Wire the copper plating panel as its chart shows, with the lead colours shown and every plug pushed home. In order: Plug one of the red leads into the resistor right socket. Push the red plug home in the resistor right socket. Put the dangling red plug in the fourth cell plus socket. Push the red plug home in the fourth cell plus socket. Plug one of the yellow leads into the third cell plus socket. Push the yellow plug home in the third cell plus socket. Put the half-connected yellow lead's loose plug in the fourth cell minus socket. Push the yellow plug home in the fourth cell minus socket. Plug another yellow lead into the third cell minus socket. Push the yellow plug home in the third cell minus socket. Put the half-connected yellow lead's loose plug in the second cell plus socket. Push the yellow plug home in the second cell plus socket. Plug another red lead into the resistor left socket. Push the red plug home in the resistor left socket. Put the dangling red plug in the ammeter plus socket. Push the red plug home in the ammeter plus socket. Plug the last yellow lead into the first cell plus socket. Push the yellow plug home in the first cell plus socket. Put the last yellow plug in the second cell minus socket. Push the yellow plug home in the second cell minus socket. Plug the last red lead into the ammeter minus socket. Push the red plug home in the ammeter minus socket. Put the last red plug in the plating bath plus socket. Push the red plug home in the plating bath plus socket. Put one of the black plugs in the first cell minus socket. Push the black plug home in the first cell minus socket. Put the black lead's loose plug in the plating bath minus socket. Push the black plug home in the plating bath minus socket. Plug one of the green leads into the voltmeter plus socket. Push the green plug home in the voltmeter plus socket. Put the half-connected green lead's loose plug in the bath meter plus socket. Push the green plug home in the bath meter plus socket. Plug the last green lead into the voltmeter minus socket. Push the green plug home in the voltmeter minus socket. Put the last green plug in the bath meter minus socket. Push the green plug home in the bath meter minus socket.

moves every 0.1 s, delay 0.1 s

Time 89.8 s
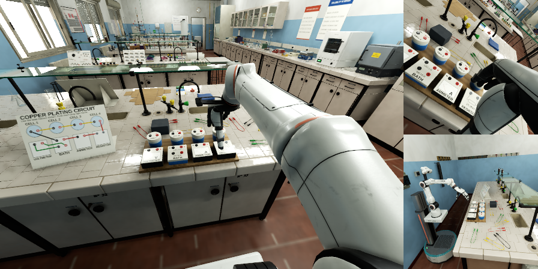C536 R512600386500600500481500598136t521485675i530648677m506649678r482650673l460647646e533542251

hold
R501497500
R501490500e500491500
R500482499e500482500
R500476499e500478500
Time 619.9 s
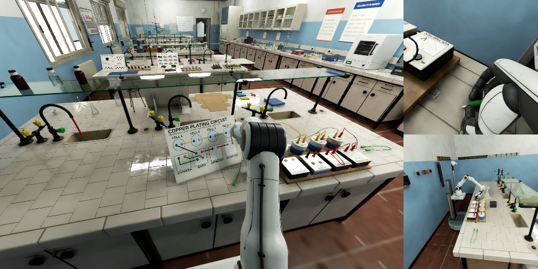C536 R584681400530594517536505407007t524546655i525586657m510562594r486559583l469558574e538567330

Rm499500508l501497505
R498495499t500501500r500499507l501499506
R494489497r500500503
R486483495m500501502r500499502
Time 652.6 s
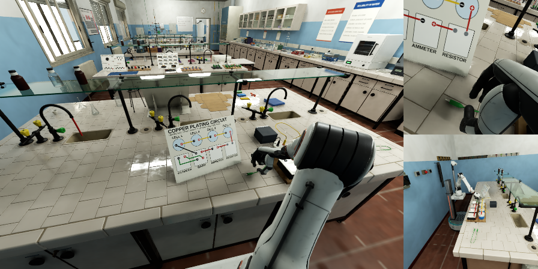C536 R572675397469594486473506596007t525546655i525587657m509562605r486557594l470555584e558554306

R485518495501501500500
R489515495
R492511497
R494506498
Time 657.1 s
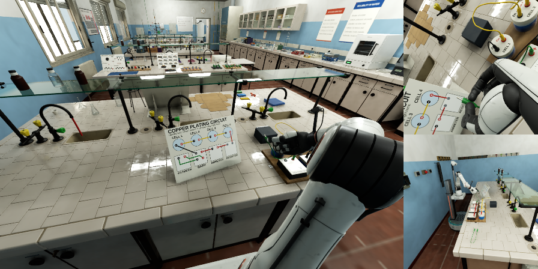C536 R583624404409528531541570558000t525553654i526578657m510564589r486561580l469559572e559549293

R528493501489520521500
R528493501489520521500
R528493501489519522500
R528493501489518522500
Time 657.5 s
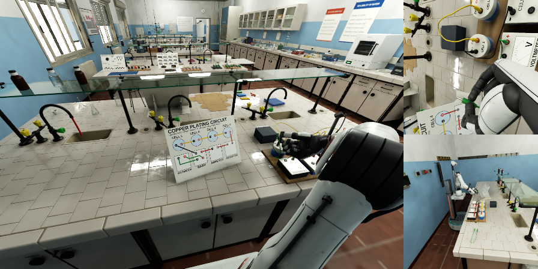C536 R599620406419504558526592530000t525553654i526578657m510564589r486561580l469559572e564551294

R527492502489518522500
R526492502489518522500
R525491502489517522500
R526490502489517522500
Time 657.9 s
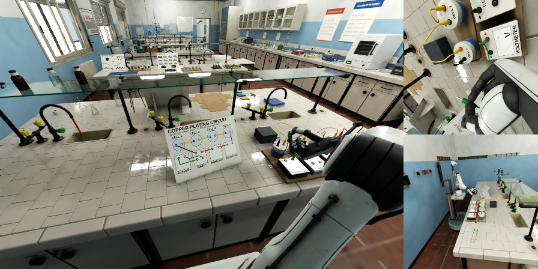C536 R610616408436493576502599511000t525553654i526578657m510564589r486561580l469559572e568553294

R526491502489517522500
R525490502490516523500
R525490502490515523500
R525490503490515523500
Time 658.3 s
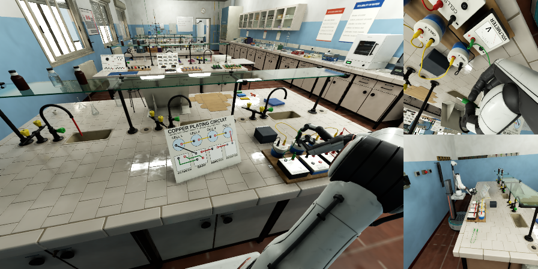C536 R625612411464490593464593496000t525553654i526578657m510564589r486561580l469559572e573556295

R525490503490515522500
R525493503490515523500
R525497502490514524500
R526505500490514524500
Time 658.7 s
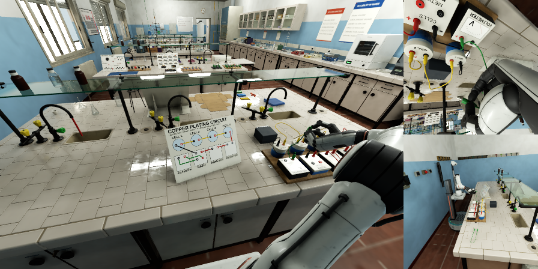C536 R638610413488498599433574493000t525553654i526578657m510564589r486561580l469559572e578560297

R527513497490513524500
R527521495490513524500
R528526495490513524500
R527528495491512524500
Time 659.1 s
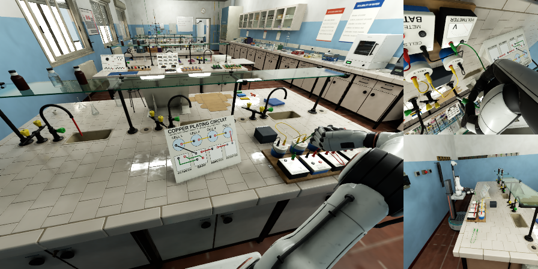C536 R650618411504512599412547497000t525553655i526578657m510564589r486561580l469559572e587569299

R527529494491511524500
R526530494491511523500
R524531495492510521500
R519531496494508516500
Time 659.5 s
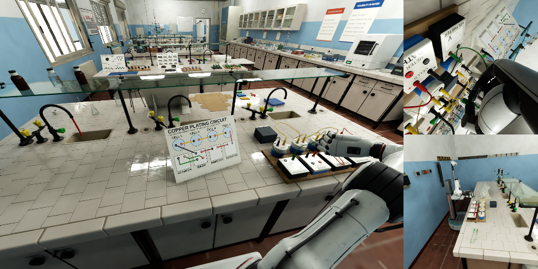C536 R663634409512532594401509510000t525553655i526578657m510564589r486561580l469559572e598582301

R513531497496506512500
R507528497498504507500
R504523498499502504500
R501512499
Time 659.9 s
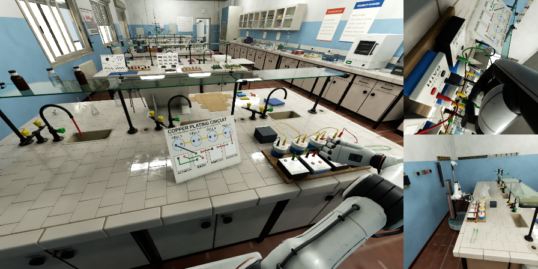C536 R667646408513538592401497515000t525553655i526578656m510564589r486561580l469559572e603591302

R500503499500501500500t500506497i501494497m500500499
Rt500505498
Rt500504498i501496498
Rm500500501
